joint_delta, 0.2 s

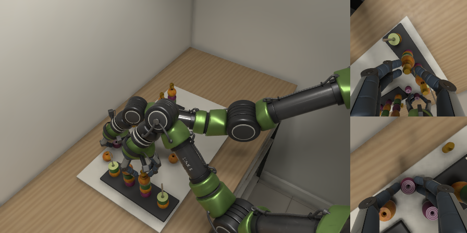R joints -16 48 47 10 -52 136, 811 -32 32, 26 -22 -94, -64 -76 0, 29, tips 0 -25 146, 12 19 147, -12 23 146. L joints -19 31 104 -35 -107 -141, 606 110 155, 0 0 -100, 77 64 0, 26, tips 0 21 145, 12 -22 146, -12 -21 147. Torso joints 588. Base. Camera 300 519 900, 30 -63 -71, -90 -43 0

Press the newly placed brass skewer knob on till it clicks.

R499500504499496502483t500508498i500499499m500494499 L497469489505533527526t500513500i500488500m500487500 B500500500
